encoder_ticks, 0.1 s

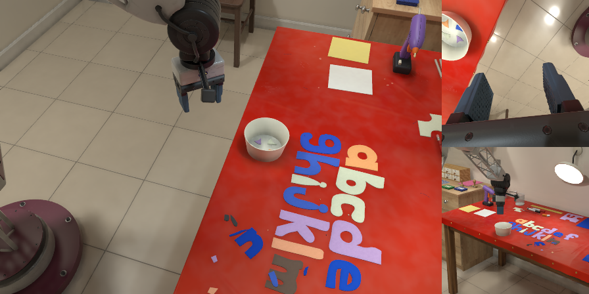R joints -61 16 17 94 0 53 64, 435 739 983, 0 0 -100, -7 -100 0, 64. Camera 975 512 1507, -57 29 -76, 46 89 0
1358,2232,2237,3117,2051,2656,2779,64

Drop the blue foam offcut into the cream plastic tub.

1393,2263,2238,3087,2051,2654,2767,56
